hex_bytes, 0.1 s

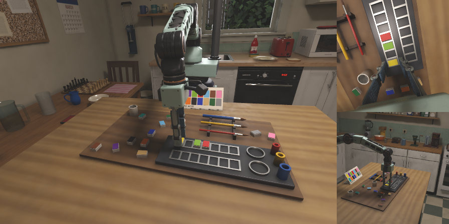R 24 326 471, 6 100 -2, -29 0 -96, 42. Base. Camera 383, -2 45 89, 100 4 0

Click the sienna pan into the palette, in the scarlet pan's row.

7AD8167827FE7E778EB24800800800
